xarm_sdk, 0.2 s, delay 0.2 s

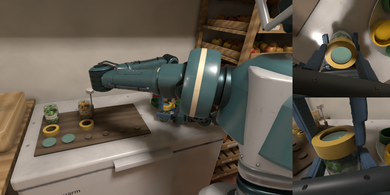R 336 361 48, 7 99 -10, 100 -8 0, 57. L 334 343 92, 1 -1 -100, 92 -39 1, 59. Base. Camera -413 219 506, 85 25 -45, 31 -95 5
right.set_servo_cartesian([335.8, 360.5, 48.1, 179.0, -84.2, 86.7])
right.set_gripper_position(440)
left.set_servo_cartesian([334.4, 342.6, 91.5, 179.3, 0.5, 67.2])
left.set_gripper_position(459)
base.move(0.0, 0.0, 0.0)

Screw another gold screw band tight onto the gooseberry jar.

right.set_servo_cartesian([335.9, 360.5, 48.1, 180.0, -84.0, 85.7])
right.set_gripper_position(364)
left.set_servo_cartesian([334.5, 342.6, 89.5, 179.4, -0.2, 16.8])
left.set_gripper_position(391)
base.move(-0.2, 0.0, 0.0)
